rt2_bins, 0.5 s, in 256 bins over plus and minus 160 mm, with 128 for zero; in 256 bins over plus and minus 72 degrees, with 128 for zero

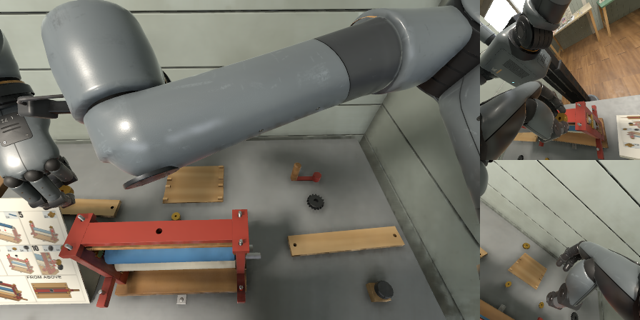R 406 122 390, 0 -2 -100, 100 2 0, 54, tips 17 12 123, 27 82 125, 6 82 124, -16 82 121. L 326 297 357, 1 0 -100, 85 53 1, 16, tips 17 -32 123, 25 -63 124, 6 -65 124, -14 -43 56. Base. Head 0 50. Camera 126 1 678, 64 0 -77, 0 -100 0

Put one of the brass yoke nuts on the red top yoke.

0 128 127 128 128 128 128 112 128 128 128 128 128 128 128 128 128 128 128 128 129 127 128 128 128 128 255 128 128 128 128 128 128 128 128 128 128 128 128 128 128 131 128 128
